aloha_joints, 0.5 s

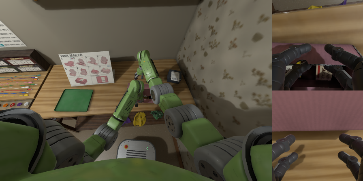R joints -18 54 1 41 141 116 69, 656 -8 104, 1 0 -100, -2 100 0, 76, tips 19 -46 146, 18 46 147, -18 46 146, -18 -46 147. L joints -27 -14 49 74 133 123 74, 470 25 67, 17 0 -98, -1 100 0, 22, tips 19 19 146, 18 -19 146, -18 -19 146, -18 19 147. Torso joints 749. Base. Camera 104 6 782, 54 4 -84, 7 -100 0
[-0.466, -0.252, 0.855, 1.288, 2.314, 2.151, 1.284, 0.17, 0.019, 0.019, 0.146, 0.018, -0.019, 0.146, -0.018, -0.019, 0.146, -0.018, 0.019, 0.147, -0.321, 0.934, 0.014, 0.714, 2.468, 2.017, 1.201, 0.60, 0.019, -0.046, 0.146, 0.018, 0.046, 0.147, -0.018, 0.046, 0.146, -0.018, -0.046, 0.147, 0.749, 0.000, 0.000, 0.000]

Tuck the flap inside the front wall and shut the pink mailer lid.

[-0.521, -0.325, 0.755, 1.453, 2.339, 1.926, 1.458, 0.17, 0.019, 0.019, 0.146, 0.018, -0.018, 0.147, -0.018, -0.018, 0.146, -0.018, 0.019, 0.146, -0.340, 0.591, 0.284, 0.989, 2.258, 2.359, 1.009, 0.61, 0.019, -0.046, 0.146, 0.018, 0.047, 0.147, -0.018, 0.047, 0.146, -0.018, -0.046, 0.146, 0.752, 0.000, 0.000, 0.000]
